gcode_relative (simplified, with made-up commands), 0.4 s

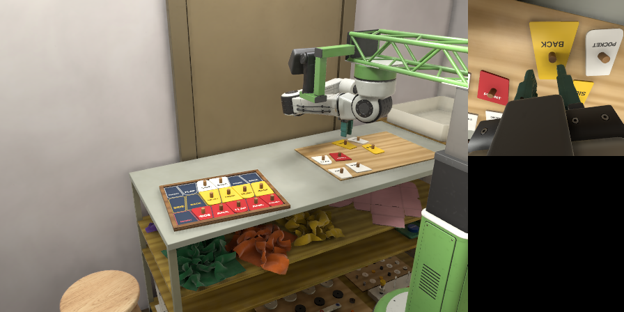R 713 -227 77, 0 0 -100, 33 -95 0, 33. Base. Camera -736 1030 762, 84 -38 -39, -42 -91 -3

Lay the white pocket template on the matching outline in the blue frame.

G91 G1 X18.2 Y-79.7 Z-12.6 A0.2 B0.1 C-13.5 S33.1
